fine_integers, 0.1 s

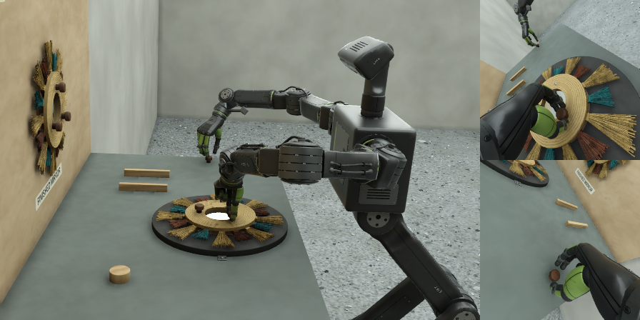R 458 -587 883, 0 0 -100, 70 71 0, 34, tips 14 22 124, 24 71 125, 7 71 125, -10 41 66, -21 39 59. L 401 53 904, 0 0 -100, -4 100 0, 20, tips 15 -30 124, 23 -65 125, 6 -65 125, -10 -42 56, -22 -42 51. Base. Camera 508 1628 1580, -7 -95 -31, -100 6 6
45816,-58679,88297,-11941,-29049,23,3384,1430,2221,12398,2394,7107,12543,677,7104,12511,-980,4051,6588,-2095,3936,5925,40066,5303,90431,682,-31402,-75,2031,1474,-2966,12370,2321,-6499,12474,562,-6495,12485,-1012,-4216,5628,-2176,-4154,5120,0,0,0

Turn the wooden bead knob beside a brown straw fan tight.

45824,-58669,88272,-11939,-29046,24,3362,1402,2156,12391,2397,7102,12545,679,7098,12514,-982,4051,6586,-2155,3945,5885,40144,5390,90384,-5852,-30851,-73,485,1486,-3927,12084,2258,-6089,12365,575,-6008,12304,-1009,-4265,5578,-2110,-4074,5168,26,-4,-1
